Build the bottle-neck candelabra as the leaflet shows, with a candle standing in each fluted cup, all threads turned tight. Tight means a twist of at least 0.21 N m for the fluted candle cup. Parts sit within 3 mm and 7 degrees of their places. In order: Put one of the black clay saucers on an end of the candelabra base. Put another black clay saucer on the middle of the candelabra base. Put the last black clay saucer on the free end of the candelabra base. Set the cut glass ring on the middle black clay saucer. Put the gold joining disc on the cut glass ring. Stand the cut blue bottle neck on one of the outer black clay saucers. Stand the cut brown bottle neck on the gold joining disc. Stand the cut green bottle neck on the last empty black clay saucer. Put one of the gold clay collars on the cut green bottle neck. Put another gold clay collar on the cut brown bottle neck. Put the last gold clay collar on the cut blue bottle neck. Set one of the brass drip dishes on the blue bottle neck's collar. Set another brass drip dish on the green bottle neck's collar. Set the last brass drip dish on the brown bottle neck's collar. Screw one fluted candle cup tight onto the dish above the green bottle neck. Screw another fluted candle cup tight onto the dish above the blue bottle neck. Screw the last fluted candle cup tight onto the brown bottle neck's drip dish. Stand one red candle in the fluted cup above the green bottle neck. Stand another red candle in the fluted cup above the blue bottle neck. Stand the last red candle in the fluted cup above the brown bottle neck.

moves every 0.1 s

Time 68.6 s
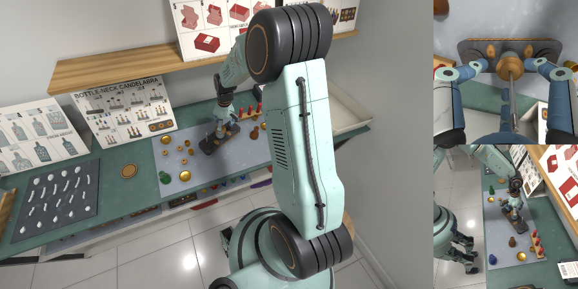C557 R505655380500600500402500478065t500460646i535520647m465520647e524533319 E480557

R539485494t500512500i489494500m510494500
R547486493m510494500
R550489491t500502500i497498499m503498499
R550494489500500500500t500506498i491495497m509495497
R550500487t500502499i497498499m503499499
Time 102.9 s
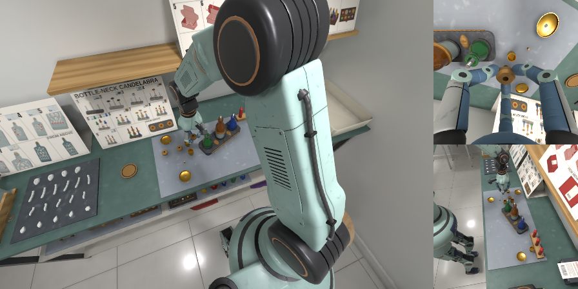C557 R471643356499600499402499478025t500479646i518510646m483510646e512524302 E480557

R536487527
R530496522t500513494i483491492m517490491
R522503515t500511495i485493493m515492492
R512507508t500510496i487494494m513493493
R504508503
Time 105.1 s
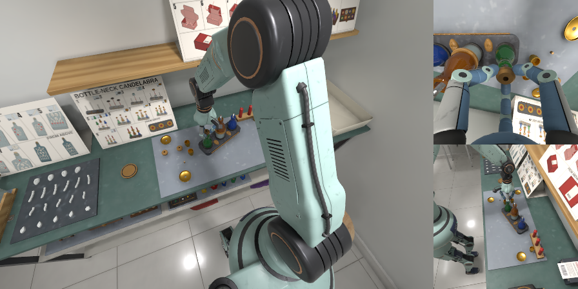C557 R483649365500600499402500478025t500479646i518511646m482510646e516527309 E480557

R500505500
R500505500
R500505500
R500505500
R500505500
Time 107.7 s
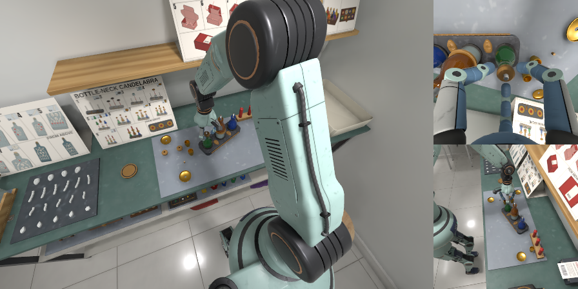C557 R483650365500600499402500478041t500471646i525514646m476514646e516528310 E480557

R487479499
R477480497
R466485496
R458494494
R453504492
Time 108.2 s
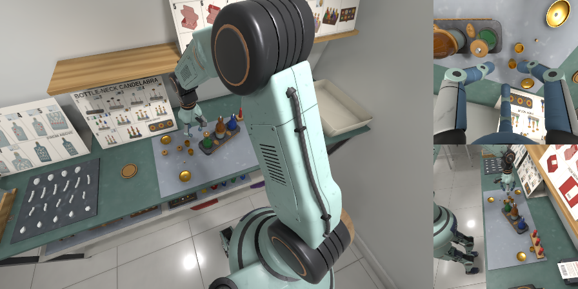C557 R466643362500600499402500478043t500471647i526515646m475515647e511527307 E480557

R453514491
R455521490
R457526490
R460530491501499501500
R462532492
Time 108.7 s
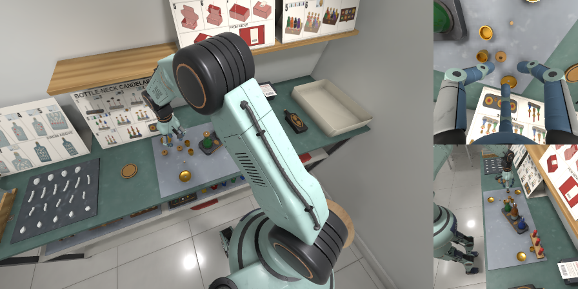C557 R442657356500600500403500478043t500471647i526515646m475515647e496539309 E480557

R462534493
R466533494
R472531496
R482525497
R491518498
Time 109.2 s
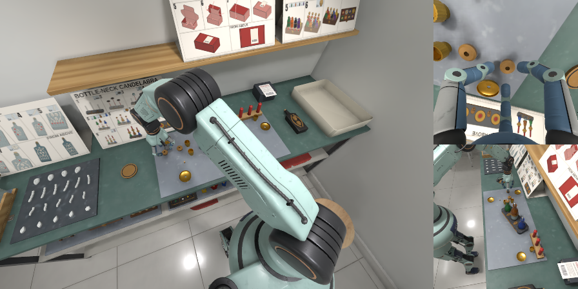C557 R428673353500600500403500478043t500471647i526515646m475515647e483555311 E480557

R497510500
hold
hold
R500501500
R500506500
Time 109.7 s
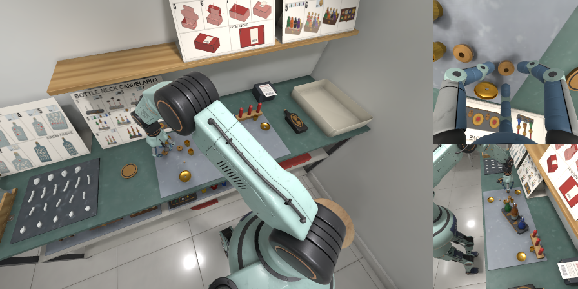C557 R427675353500600500403500478043t500471647i526515646m475515647e482557311 E480557

R499512500500501500500t500505500i496498500m505497500
R499514500
R500513500t500505500i496498500m505497500
R500508500t500505500i496498500m505497500
Rt500505500i496498500m505497500
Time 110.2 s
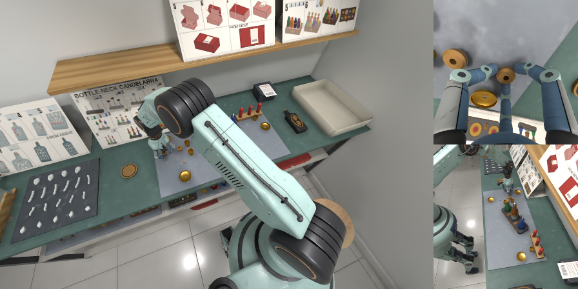C557 R427681353500600500402500478030t500478647i521512646m481511647e481561312 E480557

R500500500t500505500i496498500m505497500
Rt500500499i498499500m501499499
Rt500506497i493496496m509495495
Rt500512494i485491492m517490490
Rt500517492i480488488m522488487
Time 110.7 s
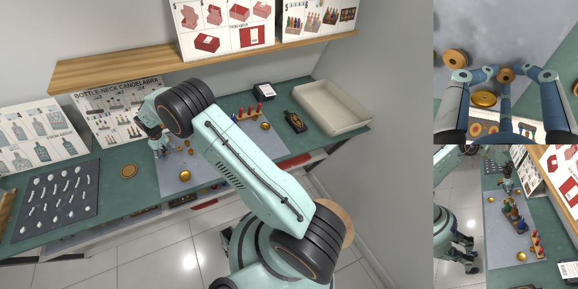C557 R427681353500600500402500478025t500479646i519510646m483510646e481561312 E480557

Ri481490490m521488488
Rt500516493
hold
R500499500
R500494500
R501488500
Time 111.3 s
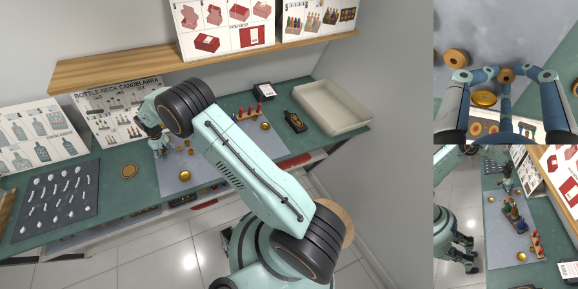C557 R427680353500600500402500478025t500480646i518510646m483510646e481560312 E480557

R506481502
R513476504
R523469507
R531464509
R534460511
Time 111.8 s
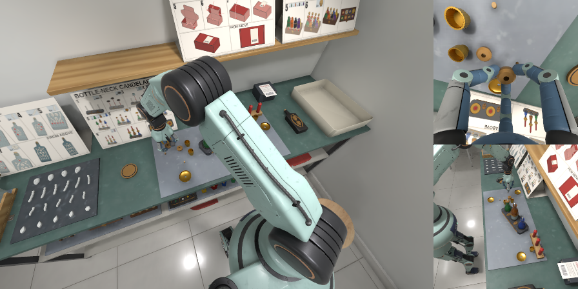C557 R436665356499600500402499478025t500480646i518510646m483510646e489547311 E480557

R534459511
R534459512
R535460513
R538464514
R541469515t500515493i481491490m520487488
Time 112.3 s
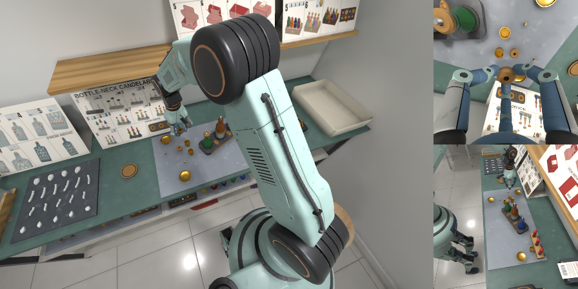C557 R455643364499600500402499478025t500480646i518510646m483510646e505532308 E480557

R543475516
R546479517
R549483517
R549486517
R549488517
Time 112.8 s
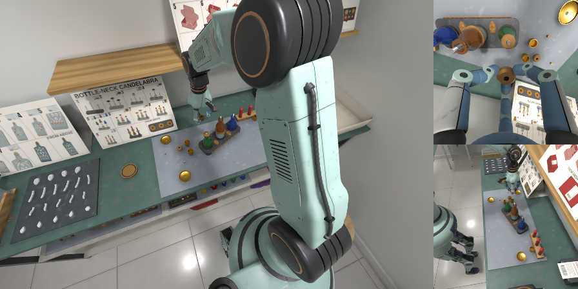C557 R481632373499600500402499478025t500480646i518511646m483510646e519524307 E480557

R547491517
R539496514
R530500510
R517504505
R506506502
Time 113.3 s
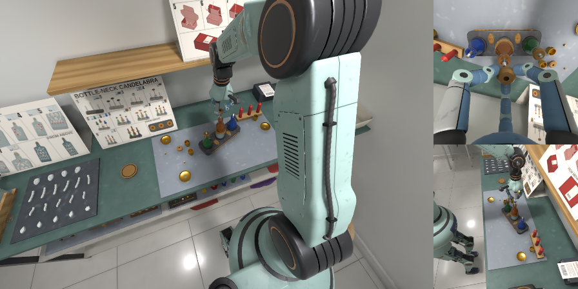C557 R500630380499600500402499478025t500480646i518511646m483510646e526523308 E480557

R501505501
hold
hold
hold
R500501500
R500502500
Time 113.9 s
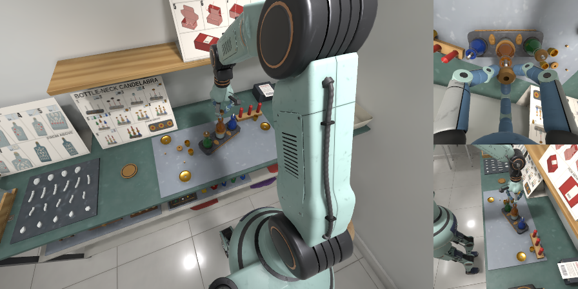C557 R500632380500600500402500478025t500480646i518511646m483510646e526524309 E480557

R501503500
R501504500
R500505500
R500505500
R500505500
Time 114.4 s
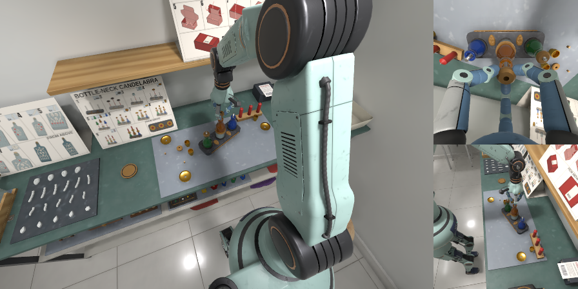C557 R500634380500600500402500478025t500480646i518511646m483510646e526524310 E480557

R500505500
R500504500
R500504500
R500505500
R500505500
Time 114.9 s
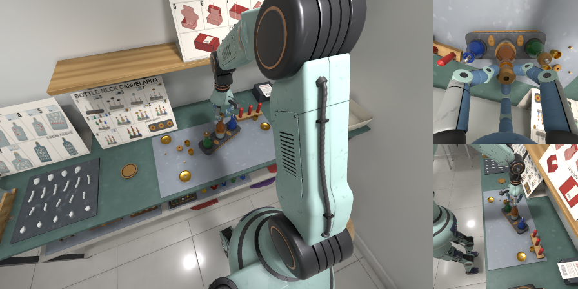C557 R500637380500600500402500478025t500480646i518511646m483510646e526525311 E480557

R500505500
R500505500
R500505500
R500504500
R500504500
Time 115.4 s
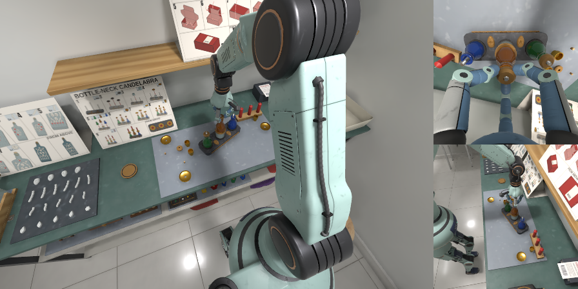C557 R500639380500600500402500478025t500480646i518511646m483510646e525526312 E480557

R500505500
R500505500
R500505500
R500504500
R500500500
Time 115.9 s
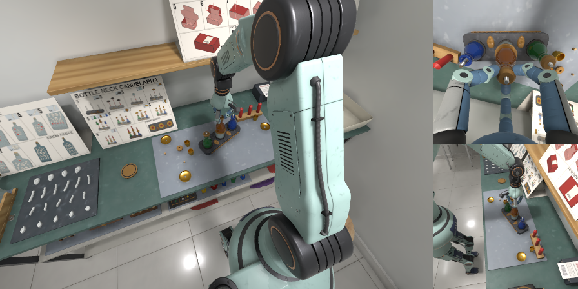C557 R500641381500600500402500478024t500480646i518511645m483510646e525527313 E480557

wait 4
R500500500
Rt500510496i487494494m513491493
Rt500502499i497499499m503498499
Rt500498500i501501500m499501500
Rt500497500i503502500m497502500
